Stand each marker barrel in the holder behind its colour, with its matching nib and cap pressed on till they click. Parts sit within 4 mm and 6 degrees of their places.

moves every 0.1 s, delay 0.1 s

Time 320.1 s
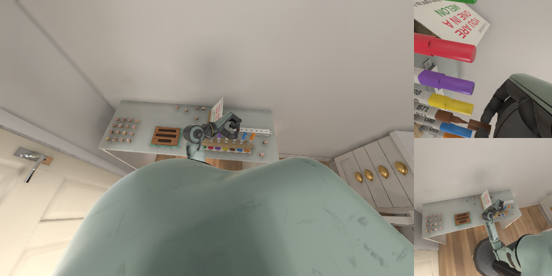C561 R542650345587547482524492597002t523540628i524568631m508553580r487550571e493663250 E467562

R500508500
R500507500
R500506500
R500505500
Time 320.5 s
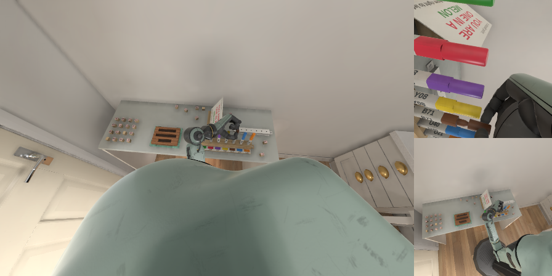C561 R542653345587547483524491597002t523540628i524568631m508553581r487550572e493663248 E467562

R500503500
hold
hold
R500503500
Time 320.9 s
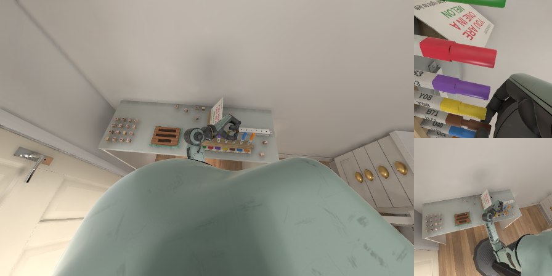C561 R542654345587547483524491597002t523540628i524568631m508553581r487550572e493663247 E467562

R500506500
R500506500
R500505500
hold
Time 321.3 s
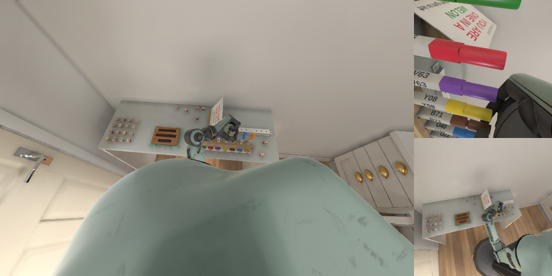C561 R542656345587547483524491597002t523540628i524568631m508553581r487550572e494663246 E467562

hold
hold
Rt500501500i500499499
Rt499500500i500499500
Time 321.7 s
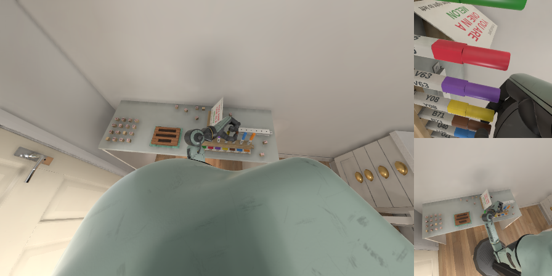C561 R542657345587547483524491597002t523540628i524568631m508553581r487550572e494663246 E467562

Rt500499500i500501500
hold
Rt501499500i500501500
Rt501498500i500501500
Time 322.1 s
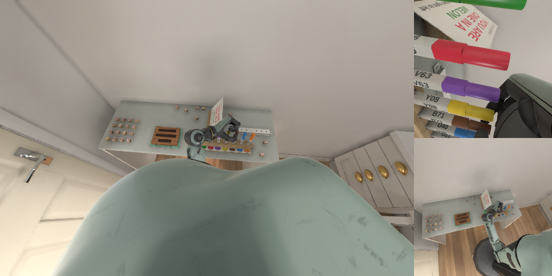C561 R542657345587547483524491597004t523538629i524570631m508553581r487550572e494663246 E467562

Rt500495500i499505500
Rt499494501i499508500m500500504r500499504
Rt499497500i499507499m500500506r500499506
Rt499500500m500500506r500499506
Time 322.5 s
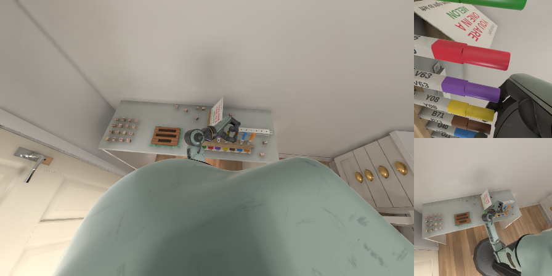C561 R542657345587547483524491597012t523533629i523576631m508552584r487549574e494663246 E467562

Rt499502500i500501500m500500504
hold
R499497500r500500501
R497493500m500500501
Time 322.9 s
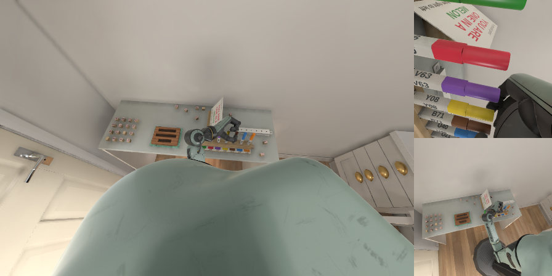C561 R542657345587547483524491597012t522534629i523579631m508552589r487549579e494663246 E467562

R495486501
R494480501
R495482501
R498491501
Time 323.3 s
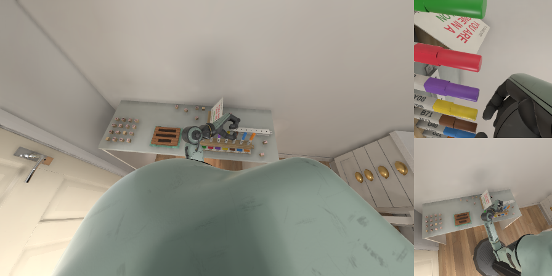C561 R540650345587547484524490597012t522535629i523578631m508552589r487549579e493663249 E467562

hold
hold
Rt500499501i499501502
Rt501492510i498510512
Rt501475519i497528519
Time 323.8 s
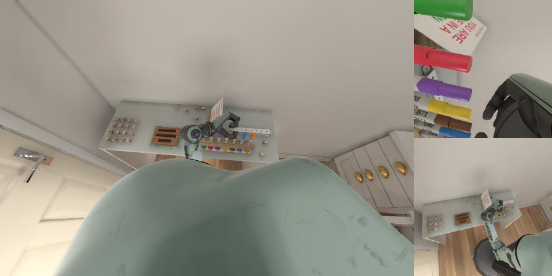C561 R540649345587547483524491597013t522534630i523580633m508552589r487549579e493663250 E467562

Rt499464517i497537514
Rt497465507i499531503
Rt497478500i500514499
Ri500507498
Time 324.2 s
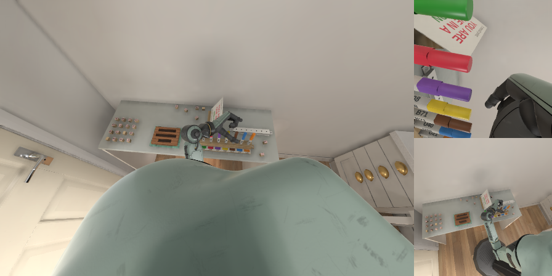C561 R540649345587547483524491597074t521494649i519621649m508552589r487549579e493663250 E467562

Rt499496499i500503499
hold
hold
hold
R500499500499499502500t500501501i500492502
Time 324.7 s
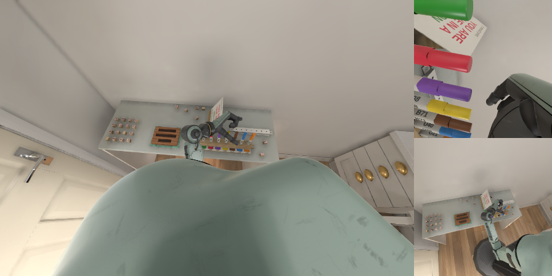C561 R540649345587547483524491597083t519487647i519625648m508552589r487549579e493663250 E467562

R500498500497499505500t500505501i500489502
R501498500497499508500t500508501i500487501
R501498500496499509500t500510501i500489500
R502497499496499511500t500510500i500490500
